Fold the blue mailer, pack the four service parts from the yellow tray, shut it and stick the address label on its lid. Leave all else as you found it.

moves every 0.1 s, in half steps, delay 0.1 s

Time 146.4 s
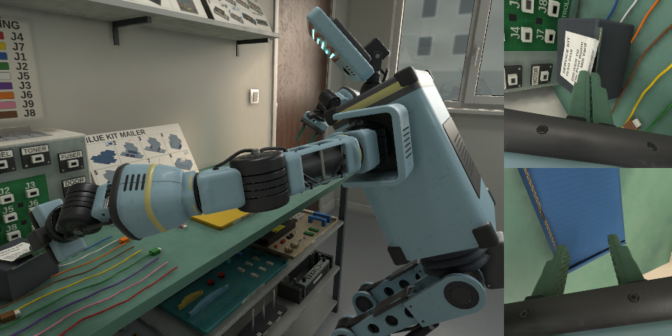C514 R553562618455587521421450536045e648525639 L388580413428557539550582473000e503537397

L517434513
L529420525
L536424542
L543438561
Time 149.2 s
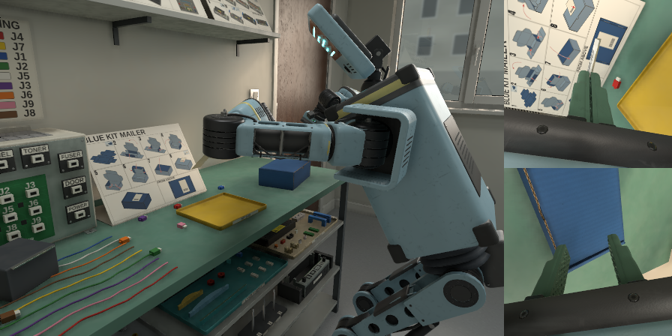C514 R553562618455587521421450536045e648525639 L467555546426557536551582474000e482527451

L561496603502498500500e519490619
L560498601e528488615
L562496601
L561494603
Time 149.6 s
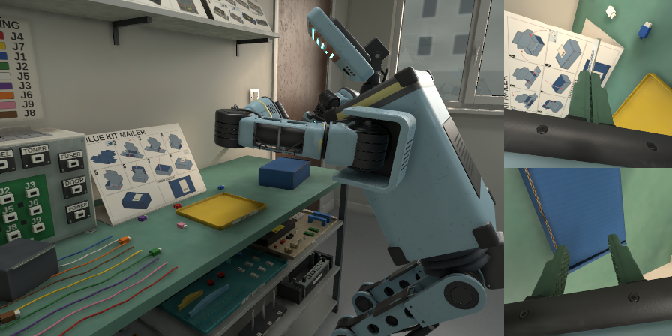C514 R553562618455587521421450536045e647526639 L480555568426557535552582475000e486526477

L558498597
L548498579
L534498555e535496551
L517500527e518492523
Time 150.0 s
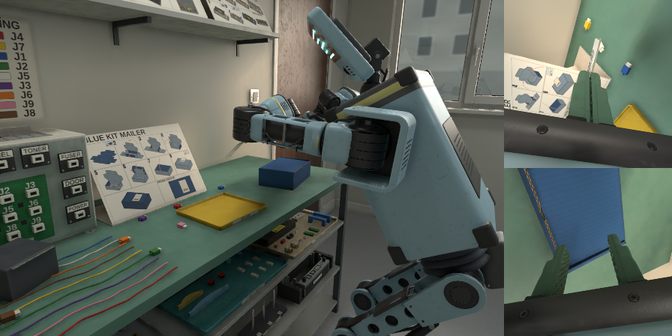C514 R553562619455587521421450536045e647526639 L491554588426557535552582475000e497526499

L503500508
hold
hold
B500499499
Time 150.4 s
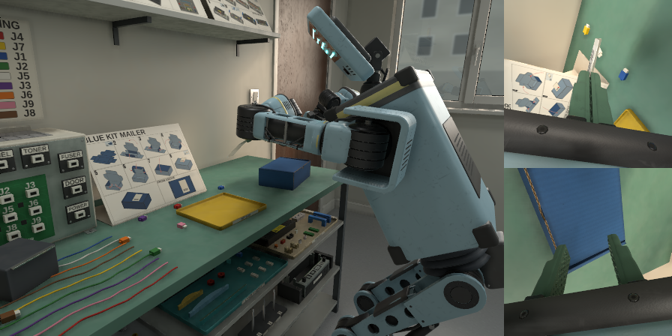C514 R553562618455587521421450536045e647526639 L492554590426557535551582475000e499525502

B497495492
B491488480
B486480467
B482474458
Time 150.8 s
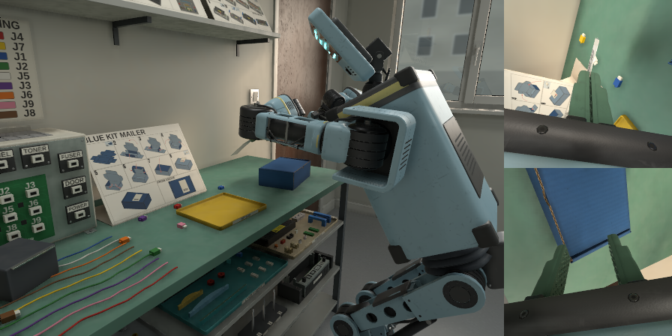C514 R562562622456587523423450539045e654526639 L499554596428557539551582473000e502525506

B480472454
B481473456
B485478464
B490485475
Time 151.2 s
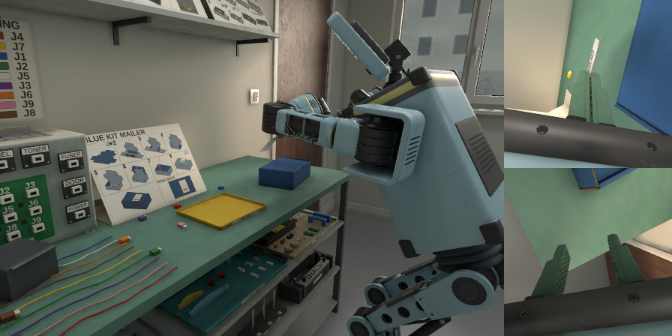C514 R594562633459587528429450549045e687526638 L529554616433557548546582467000e518525526

B495494489
hold
hold
hold
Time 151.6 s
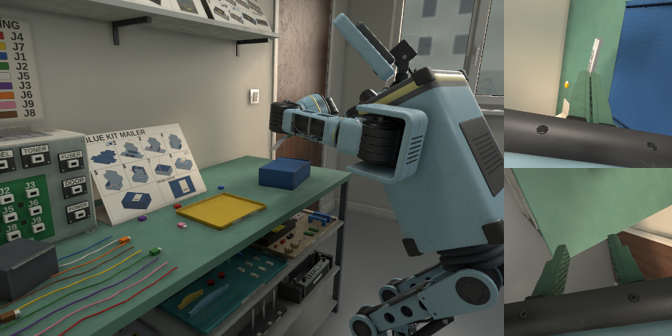C514 R601562635460587530430450551045e698526636 L536554620435557550545582465000e525525533

hold
hold
hold
hold
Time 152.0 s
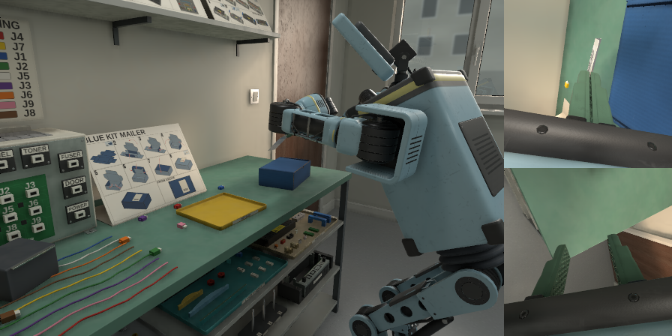C514 R601562635460587530430450551045e697526636 L536554620435557550545582465000e524525532

R477504503496496495496 L503514503
R451506507494492491488 L510530503
R421510512492488486500 L515550500
R403512517491486484493 L520560496
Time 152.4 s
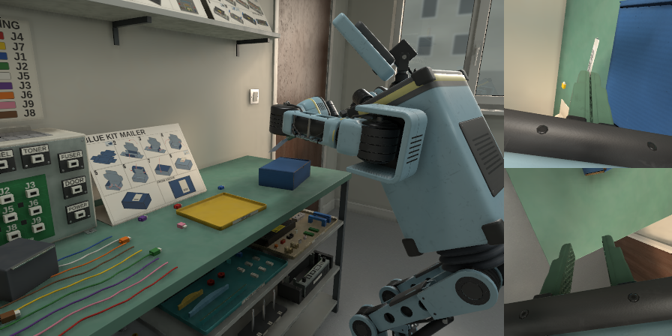C514 R594562636463589525426455550033e691525638 L537558620435557550545582465000e525527533

R396512516492486486500 L525564492
R396510516493486488492e387488504 L526560490
R397510517494486490500 L524554490e509524507
R395508516497488493493 L522546489
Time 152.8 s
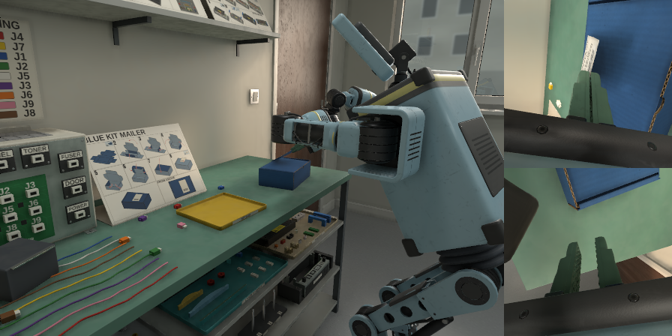C514 R571565640471594516416467544018e666524641 L542572619435557550545582465000e527535535

R396512514497490493500 L522542489
R398514509497492493496 L522538489
R399514502498496494500 L514522492
R403516496499500496495 L506508498
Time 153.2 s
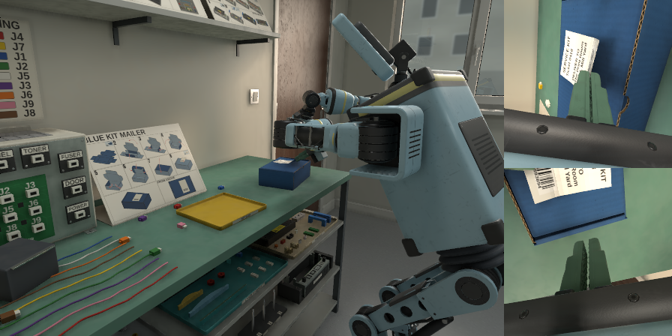C514 R548567642476597511412474539005e641524636 L547581616435557550545582465000e529539536

R424516487499504498500
R446514483500506500500
R472506490
R492502497500502500500
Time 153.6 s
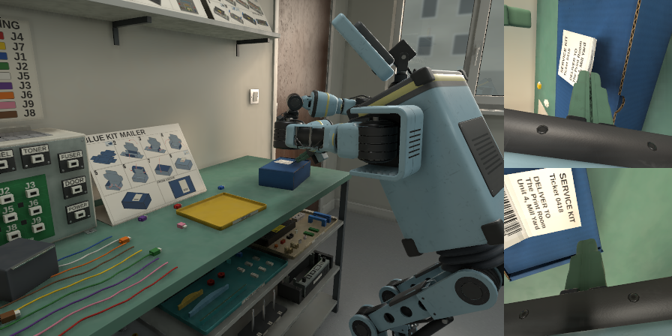C514 R533570639478597510412476541000e622526626 L547581616435557550545582465000e529540536

hold
hold
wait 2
L497500499
hold
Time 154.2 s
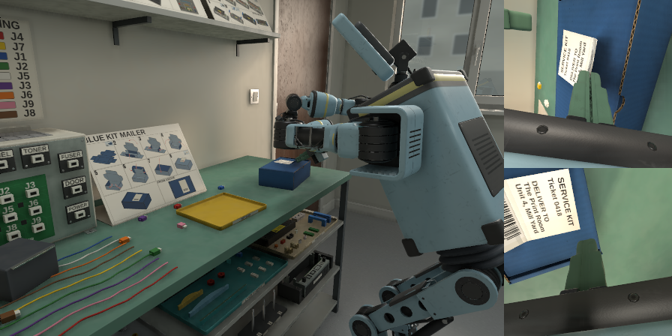C514 R533570639478597510412476542000e621526626 L547581616435557550545582465000e529540536

hold
hold
R494530491500508500500
R489558483500514500500e491520495
R486560482
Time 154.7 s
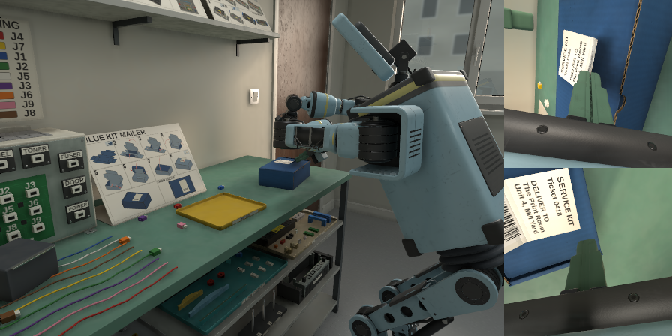C514 R532573639478597511413476544000e620527626 L547581616435557550545582465000e529540536

R491546488
R495534493
R499524496
R499516496
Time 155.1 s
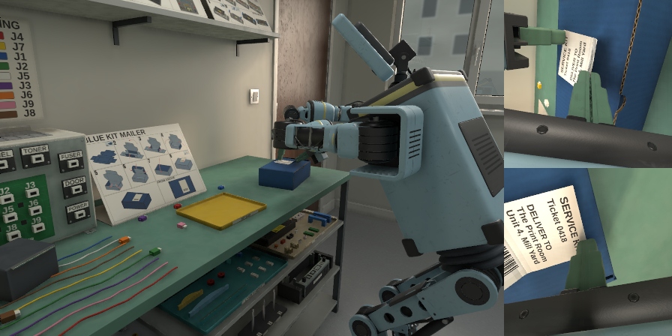C514 R530583636479597512415476547000e618531624 L547581616435557550545582465000e529540536

R499516496500500500500
hold
hold
L501498502499500498510
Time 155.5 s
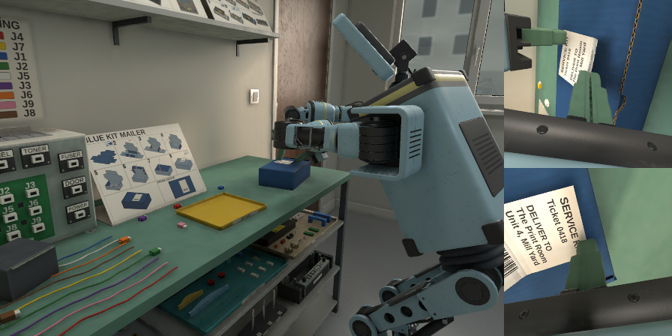C514 R530583636478597512415475547000e619531625 L547581616435557550545582465000e529540536

L504494499
L518492486
R499512498 L533486470500500500504
R500500500 L520472442
